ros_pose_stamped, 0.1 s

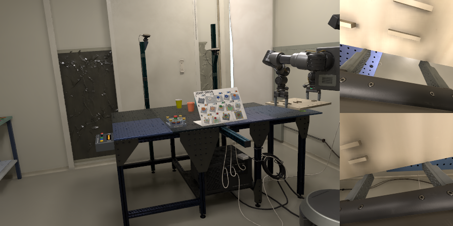R 508 -316 110, -1 -2 -100, 100 -4 0, 102. L 526 53 111, -1 2 -100, -100 4 1, 102. Base. Camera -1084 1814 574, 89 -41 -20, -43 -90 -7
right_pose: {position: {x: 0.5085, y: -0.3161, z: 0.1104}, orientation: {x: 0.722, y: 0.692, z: -0.009, w: 0.005}}
right_gripper: {position: 0.1022}
left_pose: {position: {x: 0.5256, y: 0.0533, z: 0.1106}, orientation: {x: -0.692, y: 0.722, z: 0.009, w: 0.004}}
left_gripper: {position: 0.1024}
base: {forward: 0.0000, left: 0.0000, turn_left: 0.000}

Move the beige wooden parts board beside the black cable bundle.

right_pose: {position: {x: 0.5110, y: -0.2972, z: 0.1153}, orientation: {x: 0.719, y: 0.694, z: 0.012, w: -0.011}}
right_gripper: {position: 0.1023}
left_pose: {position: {x: 0.5243, y: 0.0315, z: 0.1160}, orientation: {x: -0.695, y: 0.719, z: -0.013, w: -0.013}}
left_gripper: {position: 0.1023}
base: {forward: 0.0546, left: 0.0008, turn_left: 0.030}
